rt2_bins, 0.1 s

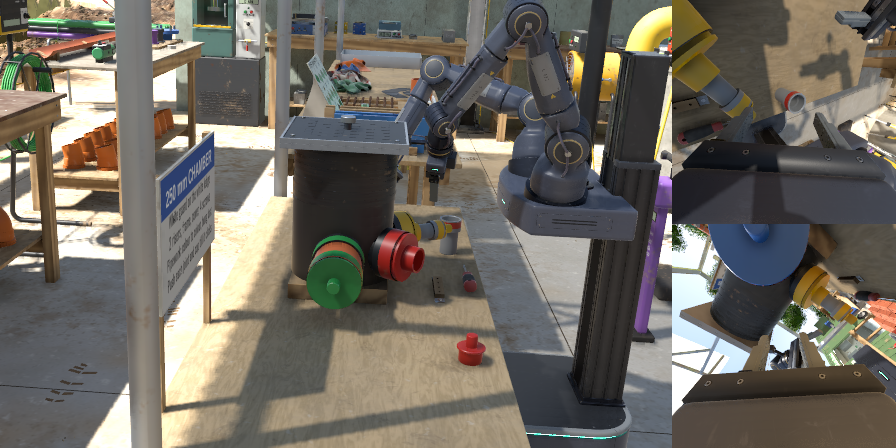R 506 -45 866, 0 100 0, -77 0 -64, 43. L 367 105 888, -5 -49 -87, -18 -85 49, 88. Base. Camera 535 2188 1420, 4 -95 -30, -100 -6 4

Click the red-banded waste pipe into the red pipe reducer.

0 128 128 128 128 128 128 156 122 116 122 142 123 112 51 128 128 128
